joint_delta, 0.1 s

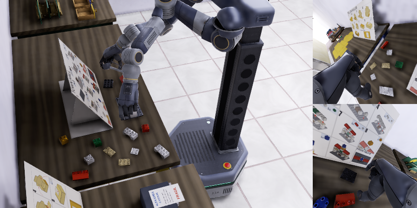R joints 29 37 -66 94 4 -87 57, 535 -126 83, 0 0 -100, 96 -29 0, 45, tips 12 6 122, 15 88 123, 6 44 74, -10 40 66, -22 39 59. L joints -42 98 107 92 61 40 -145, 524 319 183, 0 0 -100, -34 -94 0, 34, tips 15 -13 110, 15 -80 111, 6 -44 74, -10 -40 66, -21 -39 59. Torso joints 573. Base. Camera 628 1378 1243, -16 -71 -69, -98 20 1

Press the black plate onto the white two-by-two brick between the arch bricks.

R500499499502499499501501t500500500i500500500m500500500r500500500l500500500 L500501500501501499499501t500500500i500500500m500500500r500500500l501500500 B510482532
